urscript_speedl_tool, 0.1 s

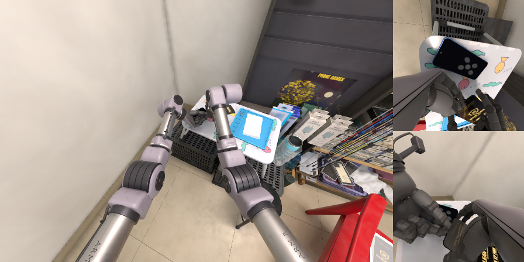R 81 520 510, -6 100 -5, -26 3 97, 78, tips 15 1 124, 25 95 125, 5 93 125, -11 41 60, -27 39 55. L 51 522 503, 96 0 27, 0 -100 0, 0, tips 15 -42 124, 21 -53 125, 5 -52 125, -12 -43 56, -28 -41 51. Base. Head -3 53. Camera 1149, 0 80 60, 100 0 0

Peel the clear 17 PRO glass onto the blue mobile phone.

speedl(in_tool([0.000, 0.000, 0.000, 0.00, 0.00, 0.00]), a=5) # right
rq_move(39) # right
set_thumb([0.000, 0.000, 0.000]) # right
set_index([0.000, 0.000, 0.000]) # right
set_middle([0.000, 0.000, 0.000]) # right
set_ring([0.000, 0.000, 0.000]) # right
set_little([0.001, -0.005, 0.013]) # right
speedl(in_tool([0.000, 0.000, 0.000, 0.00, 0.00, 0.00]), a=5) # left
rq_move(255) # left
set_thumb([0.000, 0.000, 0.000]) # left
set_index([0.000, 0.000, 0.000]) # left
set_middle([0.000, 0.000, 0.000]) # left
set_ring([0.000, 0.000, 0.000]) # left
set_little([0.000, 0.000, 0.000]) # left
set_base([0.000, 0.000, 0.00])
set_head([0.00, 0.00])
